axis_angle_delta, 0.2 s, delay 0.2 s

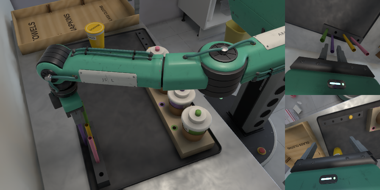R 448 -395 955, 0 0 -100, 6 100 0, 109. L 807 106 928, 0 0 -100, -14 99 0, 28. Camera 764 569 1516, -22 -61 -76, -94 35 -1

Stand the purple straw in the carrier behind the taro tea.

right position: 0.0 0.0 0.0
left position: 0.0 0.0 -0.7; rotation: -0.09 -1.00 0.00 0.1; gripper: 1.2
